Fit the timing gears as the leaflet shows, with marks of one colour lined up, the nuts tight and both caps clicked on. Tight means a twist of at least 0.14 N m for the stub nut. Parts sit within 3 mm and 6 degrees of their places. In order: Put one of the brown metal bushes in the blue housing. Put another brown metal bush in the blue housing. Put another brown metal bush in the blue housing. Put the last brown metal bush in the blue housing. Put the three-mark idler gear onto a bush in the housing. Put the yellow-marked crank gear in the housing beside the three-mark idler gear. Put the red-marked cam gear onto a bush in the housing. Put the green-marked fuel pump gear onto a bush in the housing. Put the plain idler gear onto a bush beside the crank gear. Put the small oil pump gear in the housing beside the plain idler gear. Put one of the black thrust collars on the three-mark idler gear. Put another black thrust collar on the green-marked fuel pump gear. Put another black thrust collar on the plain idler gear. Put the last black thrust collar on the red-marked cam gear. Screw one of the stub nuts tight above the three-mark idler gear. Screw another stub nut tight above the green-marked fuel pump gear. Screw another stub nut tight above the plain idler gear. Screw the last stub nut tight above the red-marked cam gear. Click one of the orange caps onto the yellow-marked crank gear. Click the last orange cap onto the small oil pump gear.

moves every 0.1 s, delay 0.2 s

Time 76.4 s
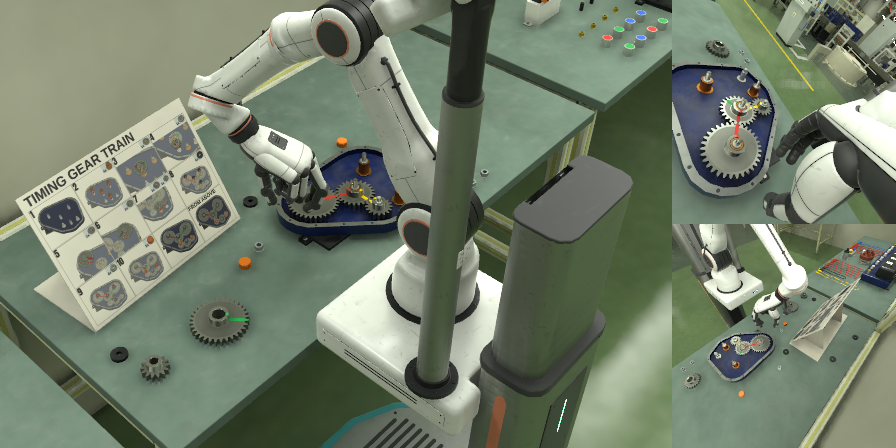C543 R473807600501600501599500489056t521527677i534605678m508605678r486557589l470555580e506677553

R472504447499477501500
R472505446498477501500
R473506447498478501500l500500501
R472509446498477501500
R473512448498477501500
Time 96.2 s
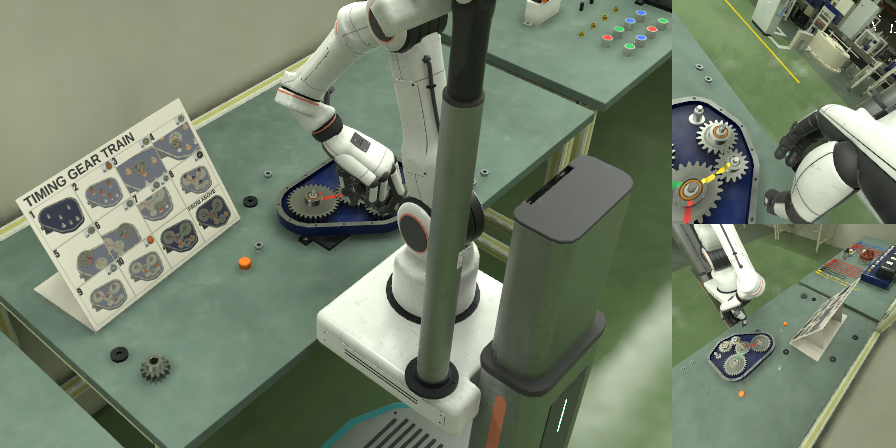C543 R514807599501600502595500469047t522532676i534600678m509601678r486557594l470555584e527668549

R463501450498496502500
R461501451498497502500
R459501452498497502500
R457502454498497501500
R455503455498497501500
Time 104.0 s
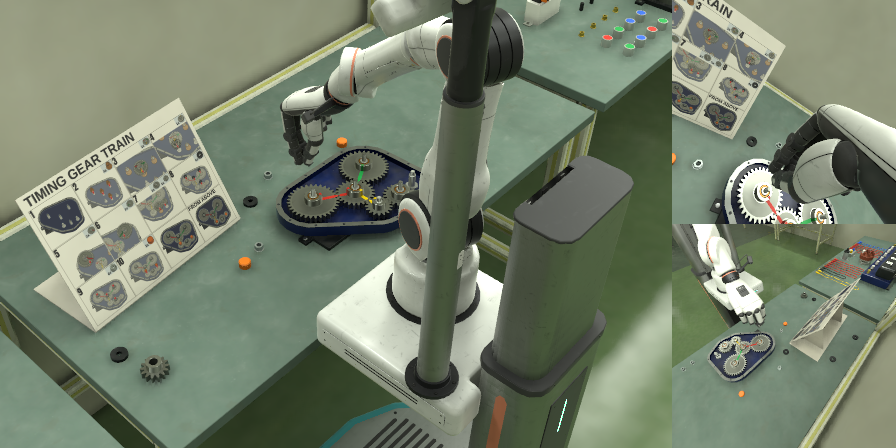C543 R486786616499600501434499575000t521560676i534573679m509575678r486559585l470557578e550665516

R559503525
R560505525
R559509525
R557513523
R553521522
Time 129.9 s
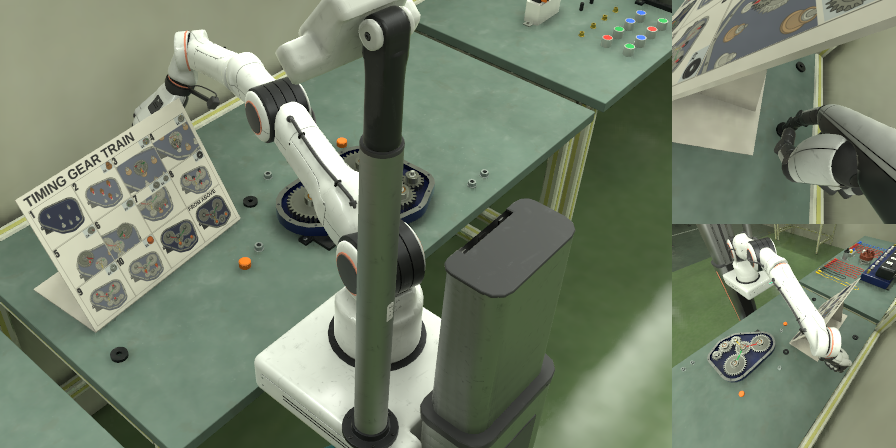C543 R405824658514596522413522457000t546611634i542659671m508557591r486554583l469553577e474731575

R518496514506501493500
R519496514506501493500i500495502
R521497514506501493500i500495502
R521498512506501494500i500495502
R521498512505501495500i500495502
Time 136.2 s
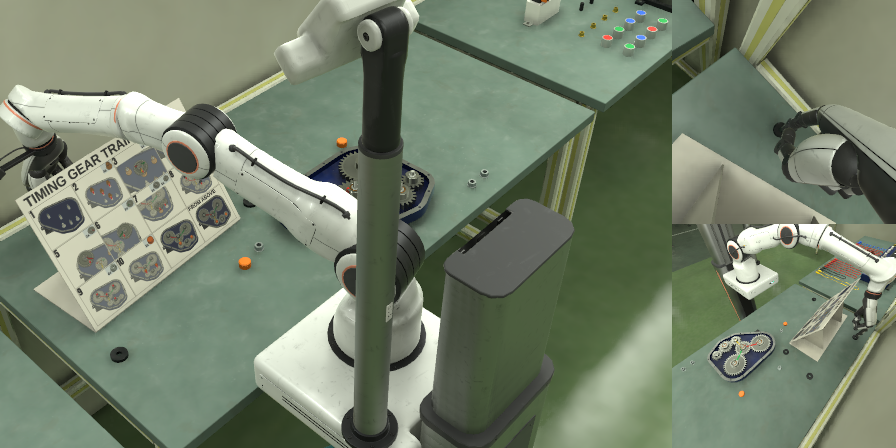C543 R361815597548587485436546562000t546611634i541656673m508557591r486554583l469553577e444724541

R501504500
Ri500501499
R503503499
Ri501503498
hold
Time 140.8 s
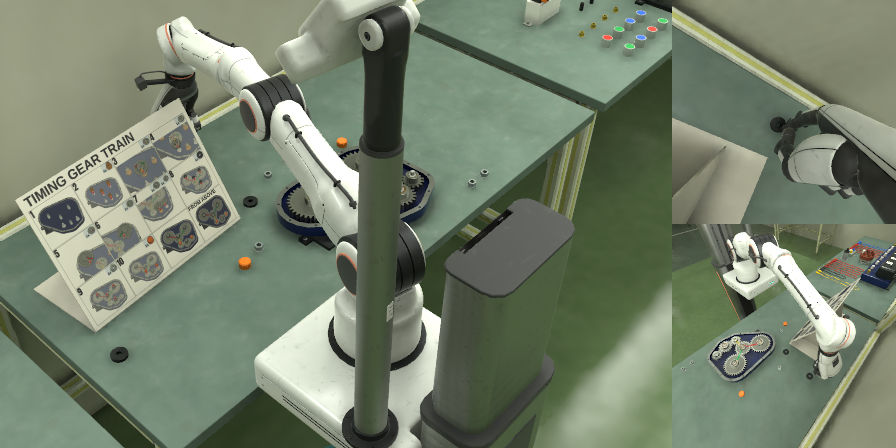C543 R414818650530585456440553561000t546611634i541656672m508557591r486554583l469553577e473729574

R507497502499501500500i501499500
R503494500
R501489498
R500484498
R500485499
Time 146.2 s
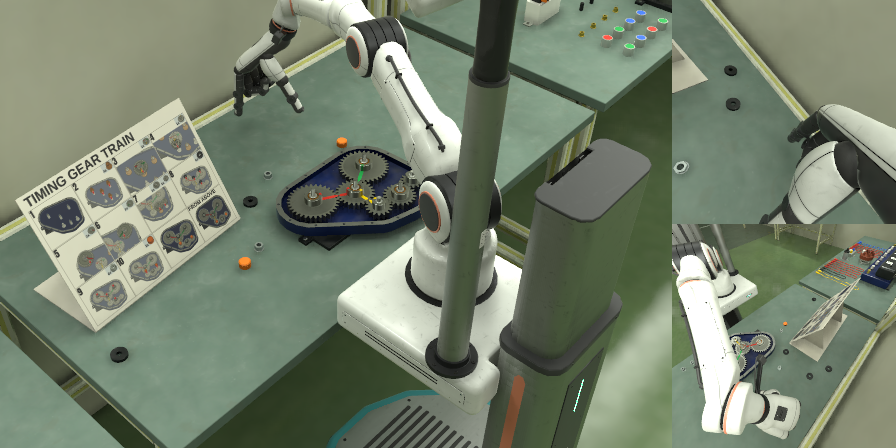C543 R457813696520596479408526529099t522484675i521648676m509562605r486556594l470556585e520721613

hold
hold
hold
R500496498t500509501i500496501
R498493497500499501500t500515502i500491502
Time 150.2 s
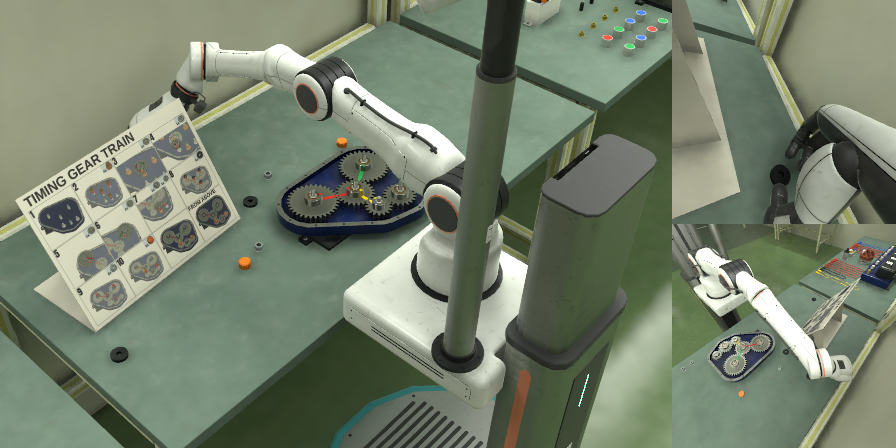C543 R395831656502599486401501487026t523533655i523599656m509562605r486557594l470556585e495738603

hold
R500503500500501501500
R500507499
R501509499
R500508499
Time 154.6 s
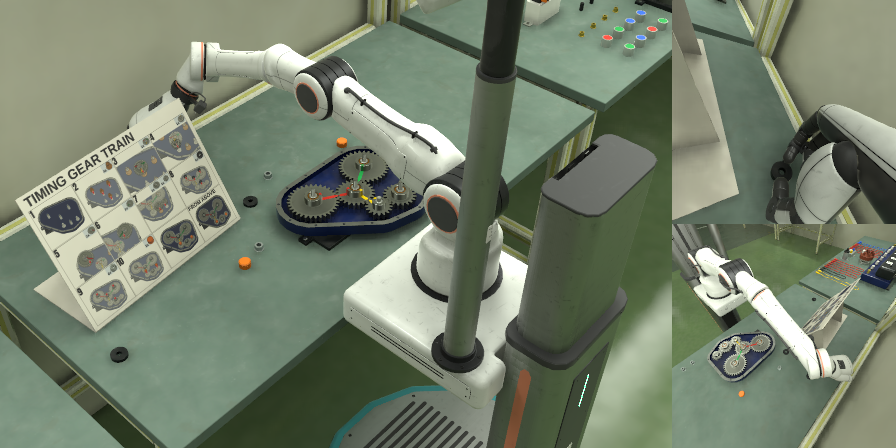C543 R395831656501599486401499488013t524542654i525589656m509564590r485561580l469559573e495738603

R506492502
R513485503499501500500
R525476503499503500500t501505499i501495499
R536472500498504501500
R543472496498504501500i501495498
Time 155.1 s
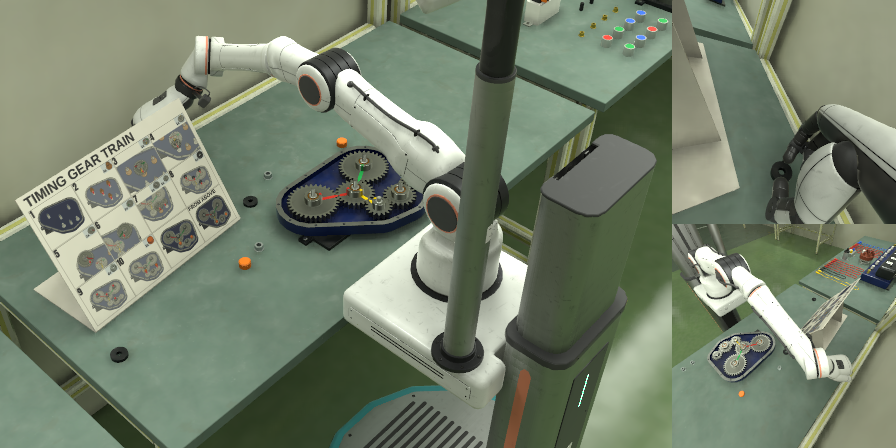C543 R398826657501599486401499489013t525542654i525589657m509564590r485561580l469559573e497733603

R548477491498504500500t501506498i501494497
R551480487497504500500t501507497i501493496m500500499
R555482483496504500500t501508497
R556485482496504499500t501509496i502492496
R557487482497503499500t501510496i502491496
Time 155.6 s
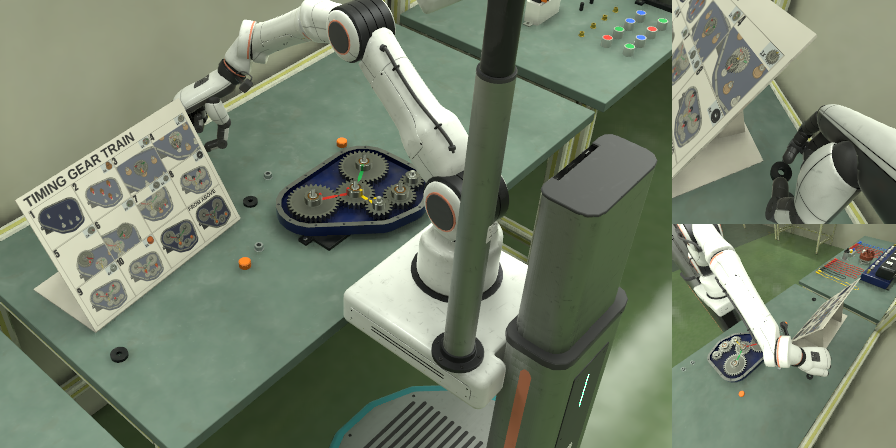C543 R423813653497598483400496498013t525542655i525589657m509564589r485561580l469559573e511704598

R558488482497503500500
R559490482496504500500i501491496l500500499
R558493483496504500500
R558495483496503499500
R559496484496504499500
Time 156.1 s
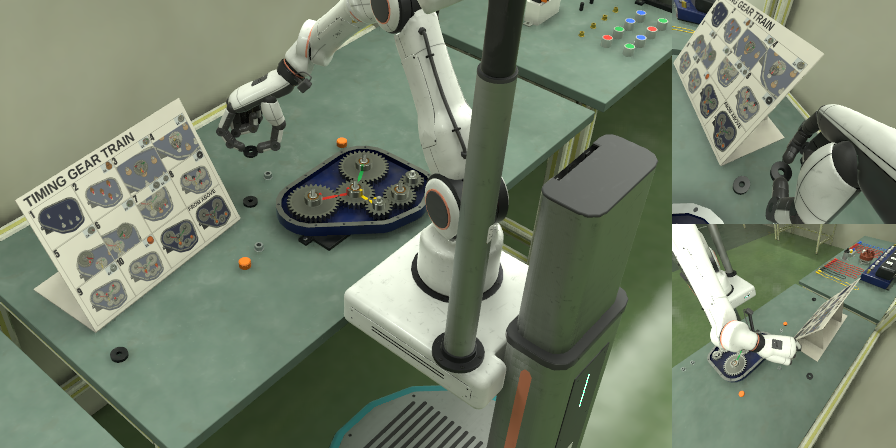C543 R455807644493598479400494507013t524542655i525589657m509564589r485561580l468559572e529684589

R559498485496504500500
R560500486496503500500
R559501486496503500500
R557505487496504500500
R556509487497504499500
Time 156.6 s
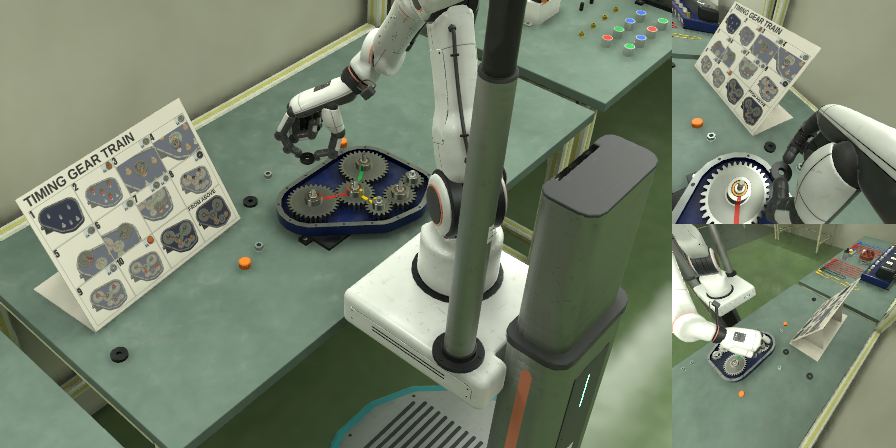C543 R487806636488596475402492516013t524542655i525589657m509564589r485561580l468559572e545675581

R544512490497502499500
R529514493498501499500
R516513497498501499500
R507509498
R503505499t501509497i501492497
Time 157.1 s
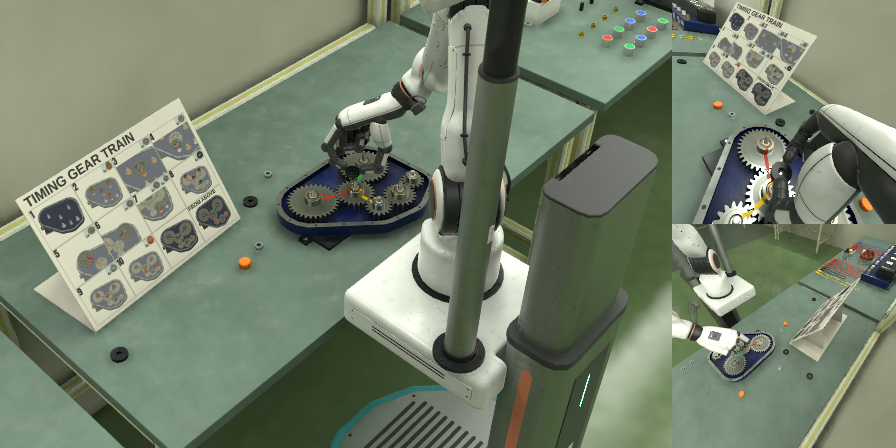C543 R510811630485595473403491523013t524542655i525589657m509564589r485561580l468559572e555673580

Rt501506498i501495498r500501499
Rt501504498i501496498
Rm500500501r500501500l501500501
Rr500500501
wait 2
R499500500
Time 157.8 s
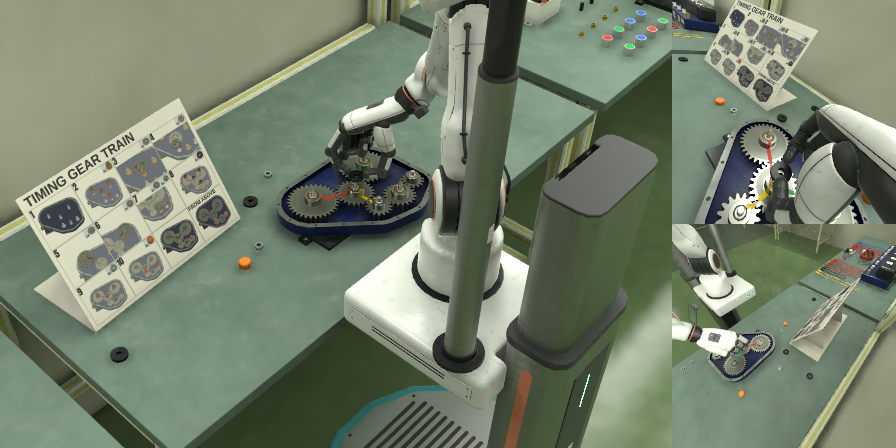C543 R511813630486595472403492523013t525542655i525589657m509564590r485561580l469559573e555674582

hold
hold
hold
R500500500500500498500
R499501501500500496500
R499502500
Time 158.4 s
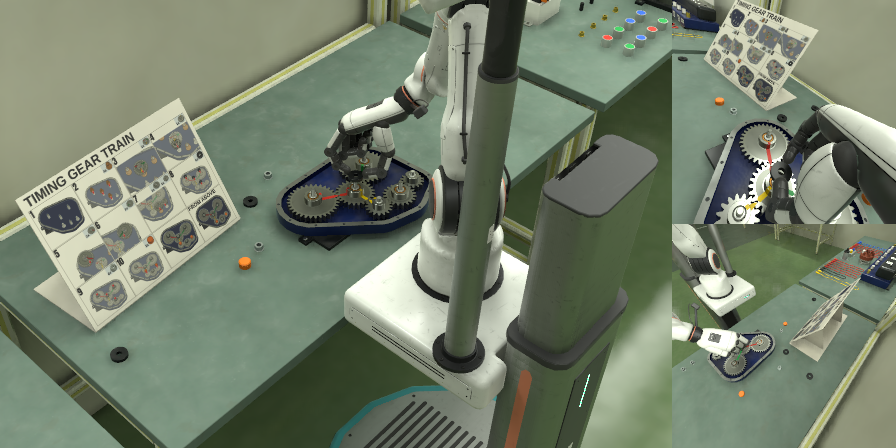C543 R511813630486595472403493523013t525542655i525589657m509564590r486561580l469559573e555675582

R500502500
R500503500
R500505500
R500508499
R500510499
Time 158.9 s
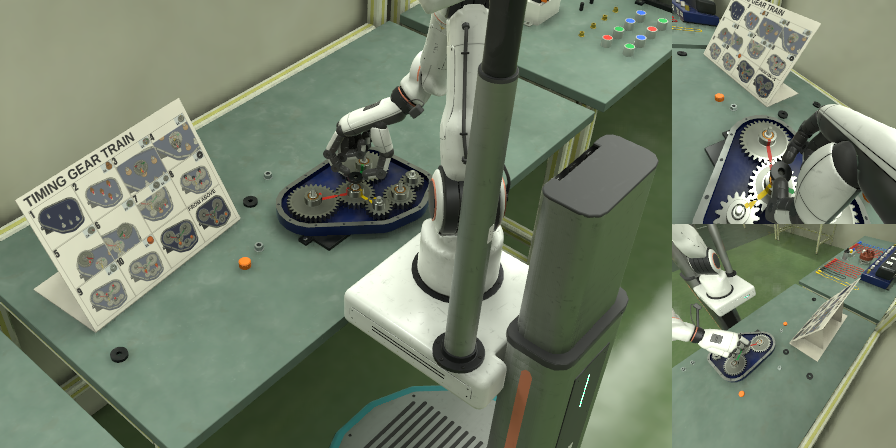C543 R510815631489595472403496523013t525542655i525589657m509564590r486561580l469559573e554675583

R500509499
R500508499
hold
hold
R501500499
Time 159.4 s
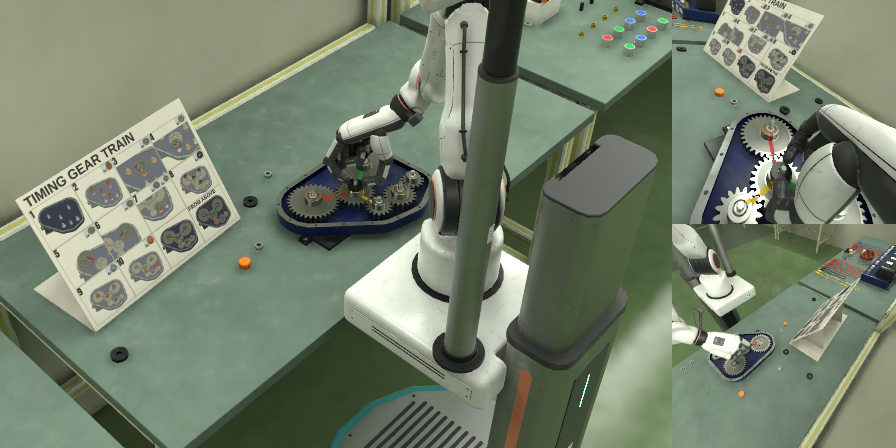C543 R510820630489595472403496523013t525542655i525589657m509564590r486561580l469559573e554677586

hold
Rt500504499i500497499
Rt500501500i500499500
Rt500499500i500501500
R500500500t500498500
Rt500497500i500502500
Rt500497500i500503500
R500499499t499494500i499507500m500499505r500499502l500499502
Rt499494500i499508500m500498510r501495505l501497507
Ri499506500m500498511r500496506l501498504
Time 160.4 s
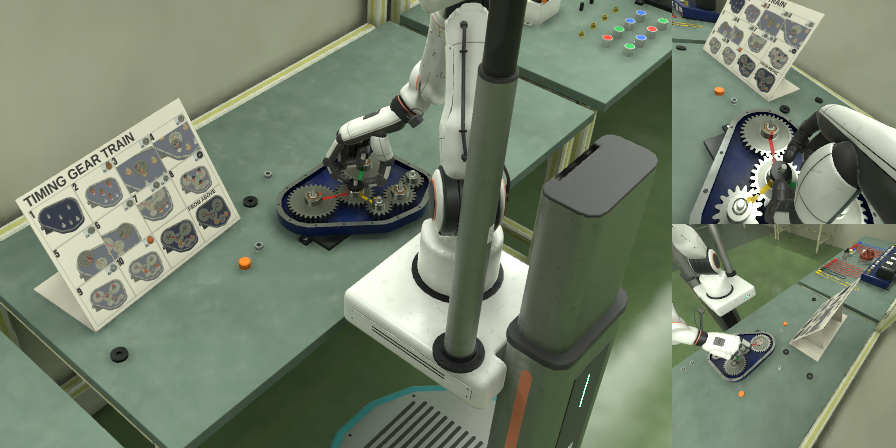C543 R510820631489595472403496523017t525539654i525591656m509564590r486561580l469559573e554677587

Rm500500508r500497506l501498507
Rm500500505r499502506l501499506
Rm500500503r500501506
Rm500500502r500500503
Rr500500502l501500501
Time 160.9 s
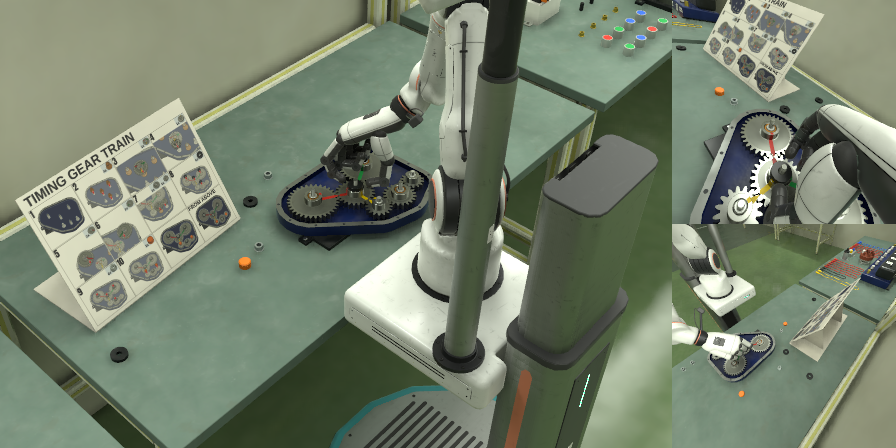C543 R510820631489595472403496523026t524533654i524599657m509562603r486557589l469556582e554677587

R500498499m500500501r500500502
R500492499
R496485501
R480478508501500499500
R462476515502500498500
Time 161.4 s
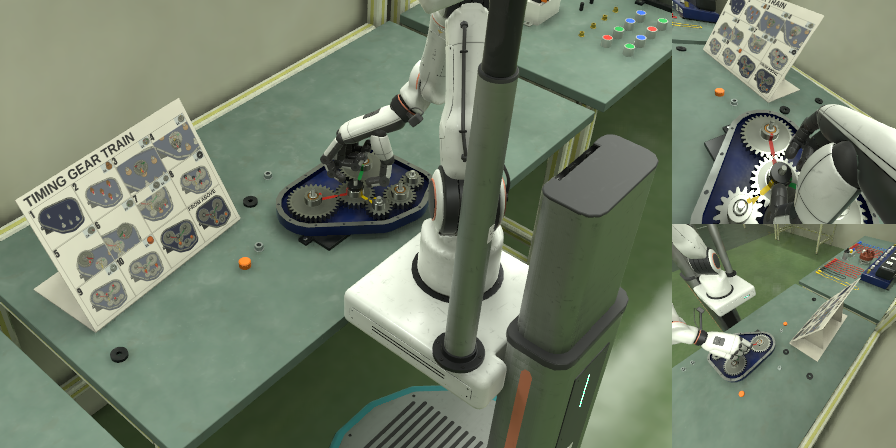C543 R510819630489595472403496523026t524533654i524599657m509562605r486557594l470556584e554676585

R449482519503500498500
R442491521503500499500
R440498522503500500500
R442501523503500500500
R442504523504501500500
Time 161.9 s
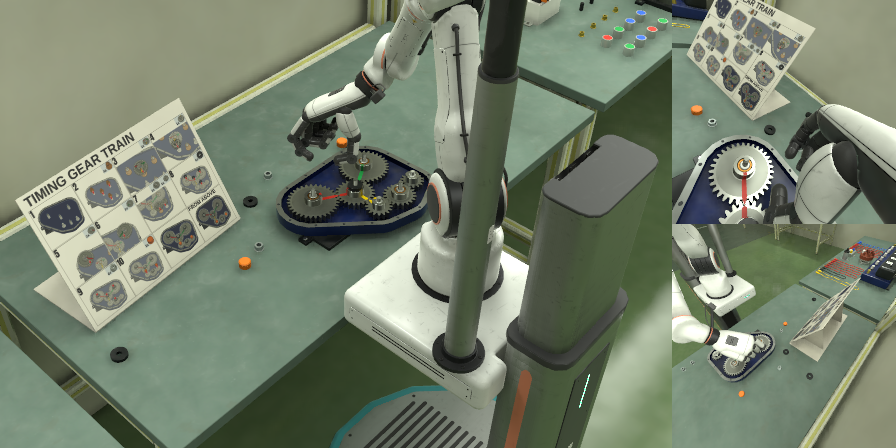C543 R489810639493597475403498522026t524533654i524599657m509562605r486557594l470556584e545675582

R441506522504501500500
R442508521504501501500
R443509522504501501500
R443512523505501501500
R443515522505500500500
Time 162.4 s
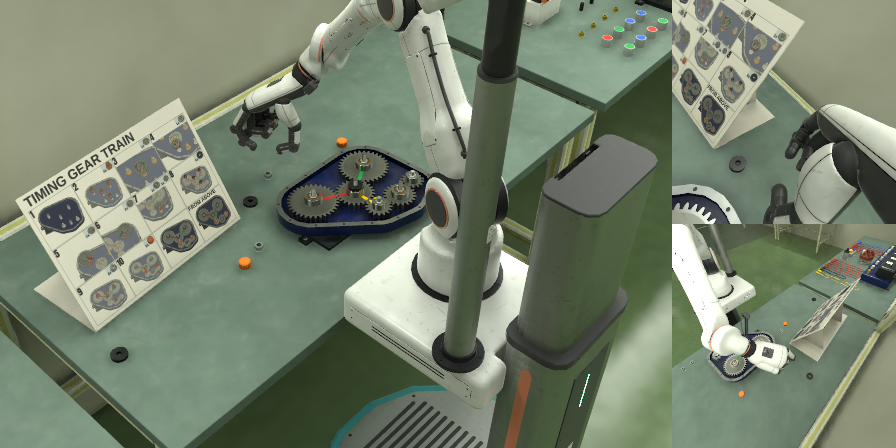C543 R457812652495598479402500522026t524533654i524599657m509562605r486557594l470556584e530685591

R446520520504500500500
R450524519504501501500
R465526514504501501500
R479524508
R491517504503501502500
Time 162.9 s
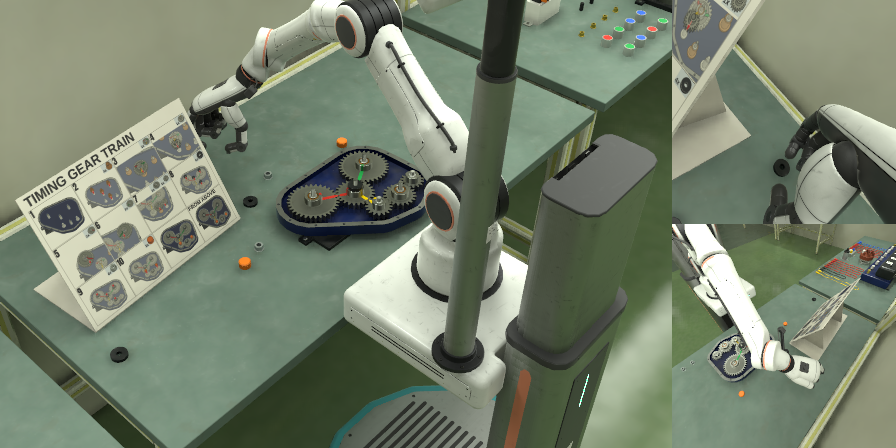C543 R426822663498599483402502522026t524533654i524599657m509562605r486557594l470556584e513704600

R497511502
hold
hold
hold
hold
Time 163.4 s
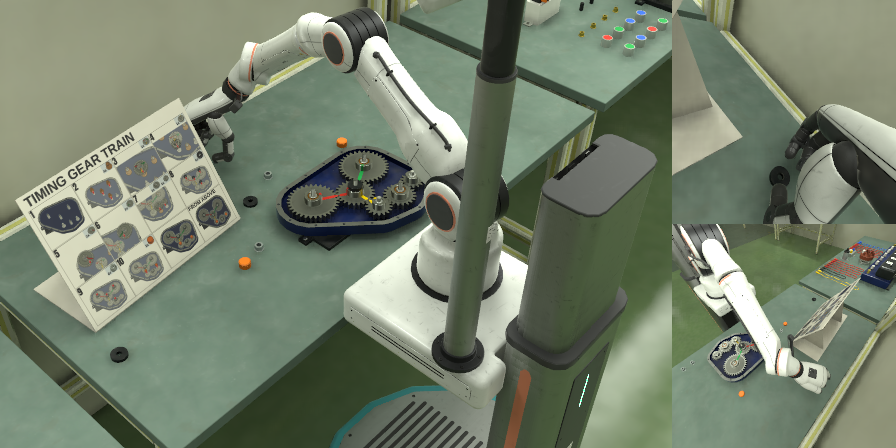C543 R420831666497599486403500523026t524533654i524599657m509562605r486557594l470556584e509712602

hold
hold
R502499500
hold
hold
hold
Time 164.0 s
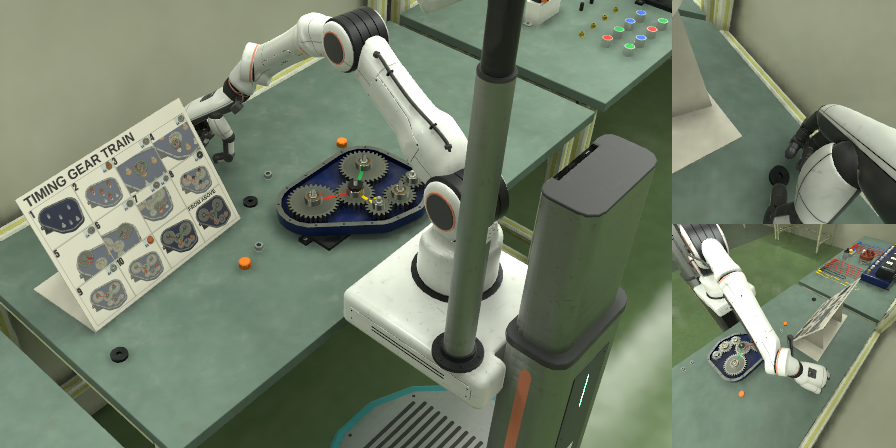C543 R420831666497599487403500523026t524533654i524599657m509562605r486557594l470556584e509711602

R500504499
R499508498500499500500
R500510498
R501508499
R501508500
R500508500
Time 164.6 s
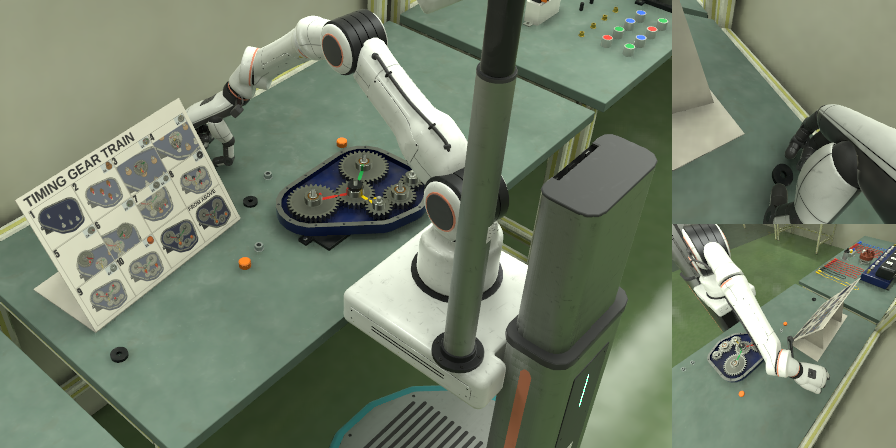C543 R420834666497599486402500522026t524533654i524599657m509562605r486557594l470556584e508713603

R501508500
Rt499501501
hold
Rt499501502i499502502
Rt499504502i499499502
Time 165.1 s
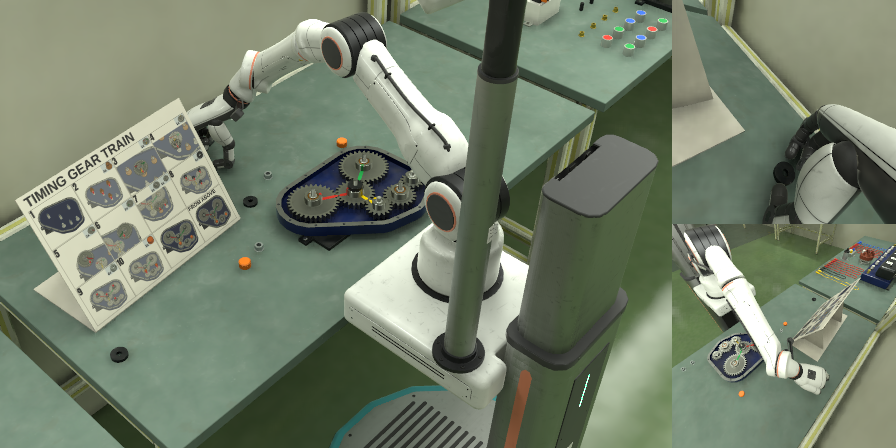C543 R420836666497599487402500522025t524534653i524598655m509562605r486557594l470556584e508715604

Rt500505501i500497501
Rt500505501i500496501
R502507498i500496501
Rt500502501i500496501
Rt500502501i500496501
Rt500502501i500496501
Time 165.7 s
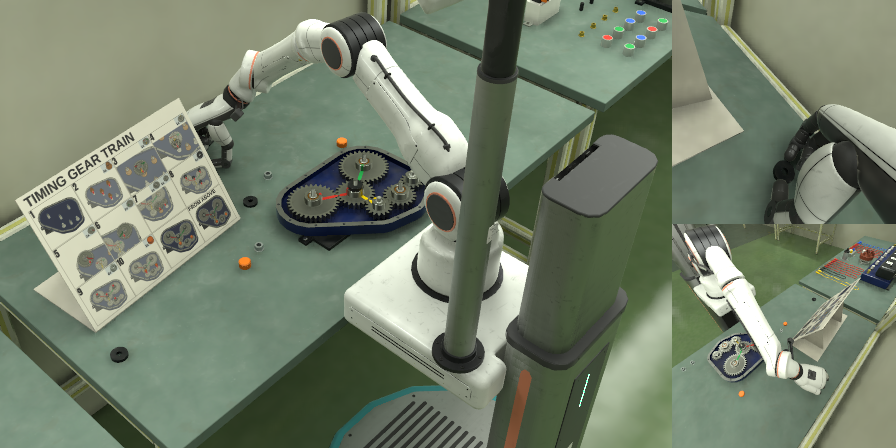C543 R420836666496599487402499522017t524539653i524594655m509562605r486557594l470556584e508715604

Rt500498501i500501501
Rt499501500i500498500m500500499r500500499l500500499
Rt500504499i501495498m500499495r500500496l500500496
Rt500507499i501493498l501500496
Rm500500495r500500496l501501496
Rt501508499i501493498m500500495r500500496l501501496
Rr500500496
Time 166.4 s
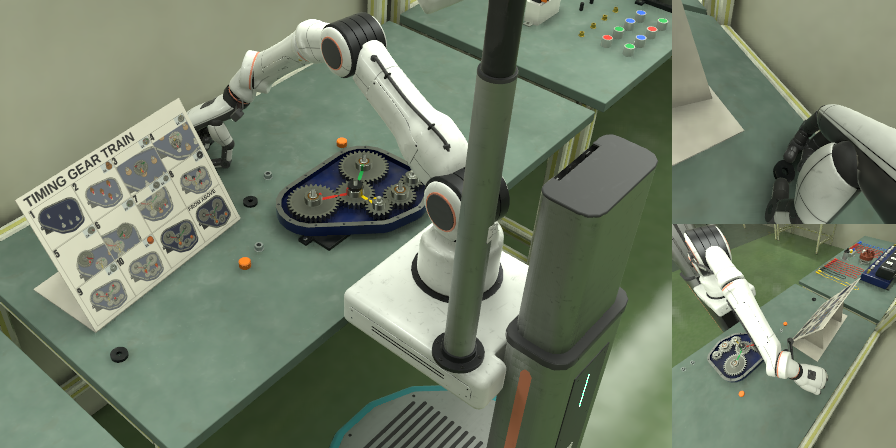C543 R420836666496599487402499522014t524541653i525590655m509561601r486557590l470556581e508715604

Rm500500496r500501496l500501497
Rm500500496r500501496l500501497
hold
Rm500501496r500501496l500501497
hold
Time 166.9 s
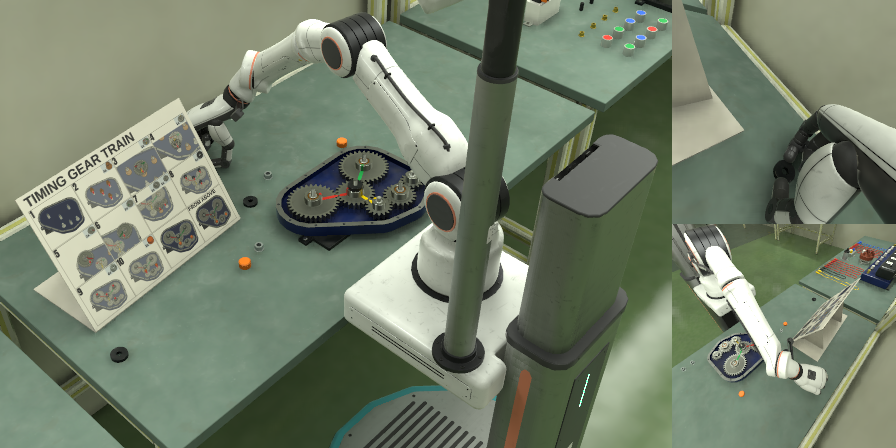C543 R420836666497599487402500522013t525541653i525590655m509562594r486558584l470558576e508715604

R502505498
R502500498m500502498r499502498l500501499
R502495498
R502492498i501491497r499502499
R501490499
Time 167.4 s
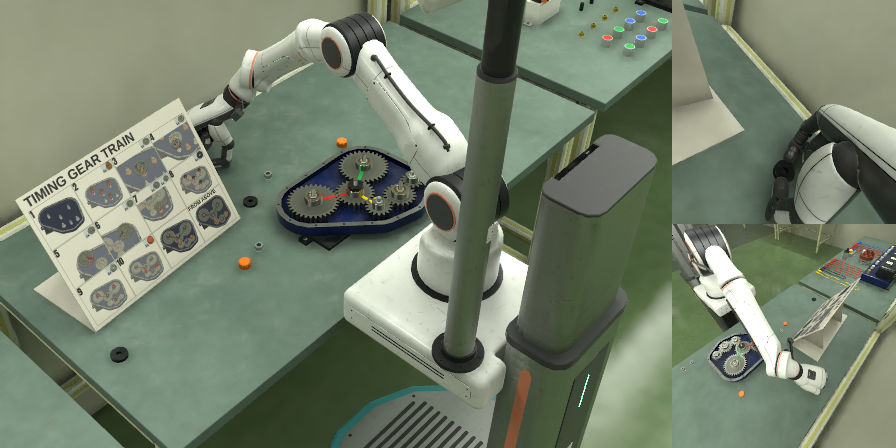C543 R420836666497599487402500522014t525542653i525591655m509563590r486559580l469559573e508715604

R501489500t500505499i501494499r500501499
R501488499t499503499i500497500
R501492499
Rm500499501r500500501
Rt501505499i501496499
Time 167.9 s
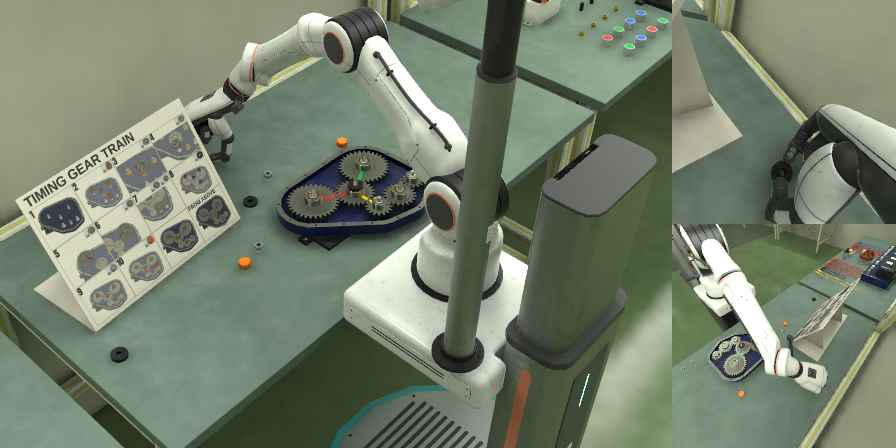C543 R420830666497599487402500522014t525541655i525589656m509564589r486561579l469560572e509712603

hold
R501497500
R503490499500502500500
R508481499500504499500
R523470497501507499500t500505498i501495498l501499501
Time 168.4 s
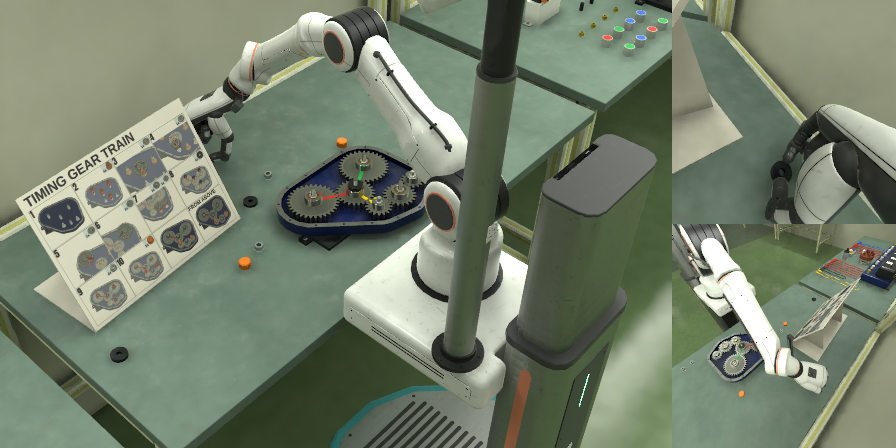C543 R420830666497599487403500522013t525542655i525589657m509563590r486561580l469560572e509711602

R539464494501510499500t500506497i501494497l501500500
R551467492500511498500t500507497i501493497m500501499r499500499
R557475491499511497500t500508497
R559482492499511497500t500509496i501492496r500501499
R559485492500511497500t500510496i501491496
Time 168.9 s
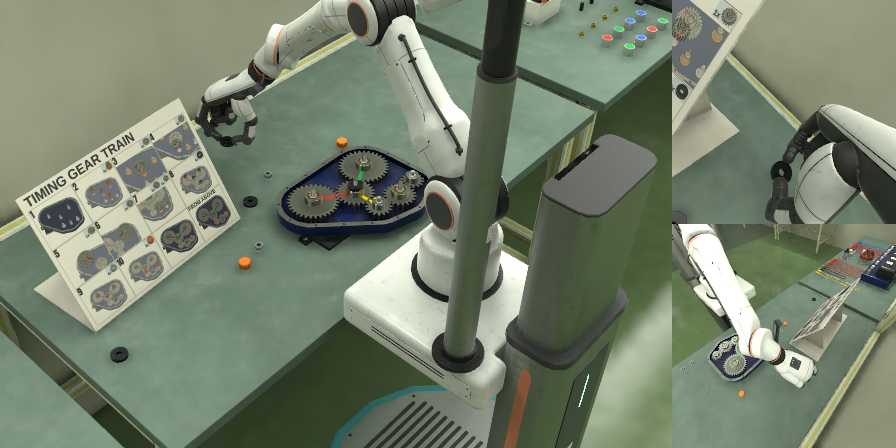C543 R439814664496599488408501539013t525542655i525589657m509564589r486561580l469559572e519693594

R560488491499511497500
R561490491499511497500t501510496
R562492491499511496500
R561495491499510496500
R562498491499511496500
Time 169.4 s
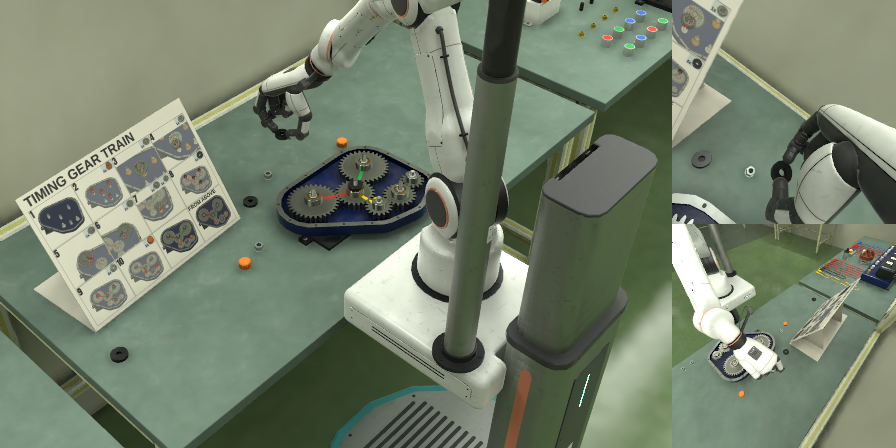C543 R472807660496599490419503559013t525542655i525589657m509564589r486561580l469560572e536676581

R562500491498511497500
R561504492498511497500
R557509493499510496500
R543514494499508497500
R528516495499506497500
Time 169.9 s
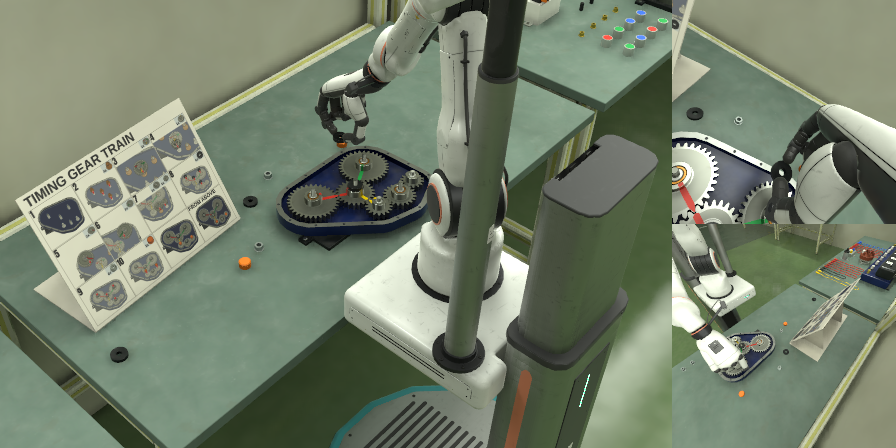C543 R505806656497599489434506575013t525542655i525589657m509564589r486561580l469560572e549669570

R514514497499503497500
R506509499499501498500
R502505499t500509496i501492497
Rt500506497i501495498
Rt500505498i501496499
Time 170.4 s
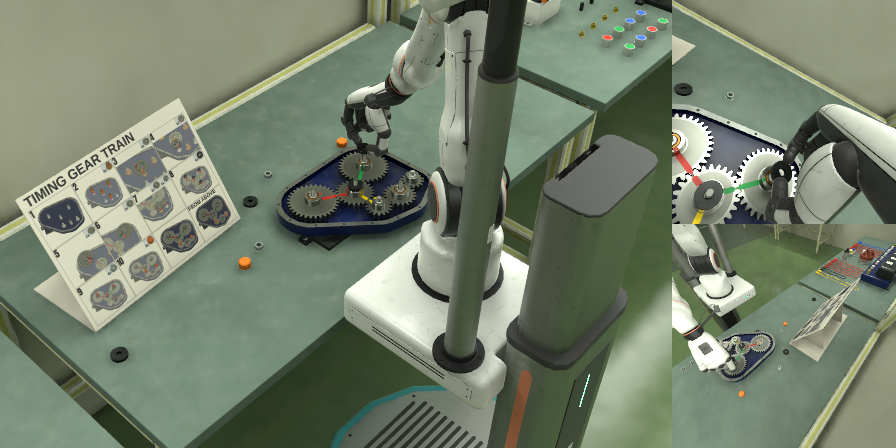C543 R516813654499599488440509580013t525542655i525589657m509564589r486561580l469560572e552669570

hold
Rm500499501r499500500
hold
R499499500
hold
hold
